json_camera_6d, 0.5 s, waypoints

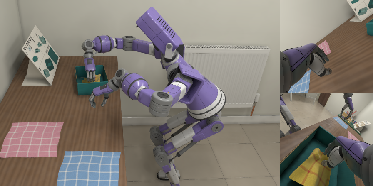R -316 -95 1968, -6 84 54, 24 53 -81, 20, tips 15 29 125, 21 64 125, 4 65 125, -13 66 122. L -223 59 1593, -19 84 51, 98 11 18, 27, tips 15 -26 124, 21 -68 125, 4 -68 126, -13 -68 121. Base. Camera 1051, 6 -84 -54
{"right": {"position": [-0.316, -0.095, 1.968], "rotation": [0.970, -0.079, 0.231, 0.236, 0.535, -0.811], "gripper": 0.020, "thumb": [0.015, 0.029, 0.125], "index": [0.021, 0.064, 0.125], "middle": [0.004, 0.065, 0.125], "ring": [-0.013, 0.066, 0.122]}, "left": {"position": [-0.223, 0.059, 1.593], "rotation": [-0.095, -0.537, 0.838, 0.976, 0.115, 0.184], "gripper": 0.027, "thumb": [0.015, -0.026, 0.124], "index": [0.021, -0.068, 0.125], "middle": [0.004, -0.068, 0.126], "ring": [-0.013, -0.068, 0.121]}, "base": [0.000, 0.000, 0.000]}

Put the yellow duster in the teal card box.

{"right": {"position": [-0.311, -0.094, 1.951], "rotation": [0.970, -0.079, 0.231, 0.237, 0.534, -0.811], "gripper": 0.020, "thumb": [0.015, 0.029, 0.125], "index": [0.021, 0.065, 0.126], "middle": [0.004, 0.065, 0.125], "ring": [-0.013, 0.065, 0.121]}, "left": {"position": [-0.223, 0.059, 1.593], "rotation": [-0.095, -0.537, 0.838, 0.976, 0.115, 0.184], "gripper": 0.026, "thumb": [0.015, -0.026, 0.124], "index": [0.021, -0.068, 0.125], "middle": [0.004, -0.068, 0.126], "ring": [-0.013, -0.067, 0.122]}, "base": [0.000, 0.000, 0.000]}
